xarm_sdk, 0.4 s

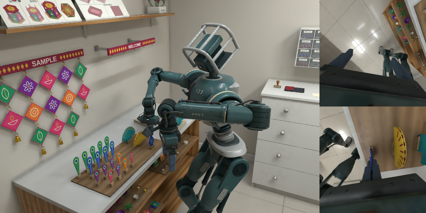R 342 -208 873, -3 3 -100, 78 -63 -4, 2. L 362 408 1081, 0 0 -100, 0 -100 0, 110. Base. Camera 534 1223 1632, -16 -91 -37, -98 19 -3
right.set_servo_cartesian([341.7, -207.7, 872.5, -177.7, 0.0, 50.9])
right.set_gripper_position(19)
left.set_servo_cartesian([361.5, 408.4, 1080.8, 180.0, 0.0, 0.0])
left.set_gripper_position(850)
base.move(0.0, 0.0, 0.0)

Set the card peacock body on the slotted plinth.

right.set_servo_cartesian([342.2, -210.8, 900.8, -177.9, 0.0, 50.9])
right.set_gripper_position(0)
base.move(-0.1, 0.1, 0.0)
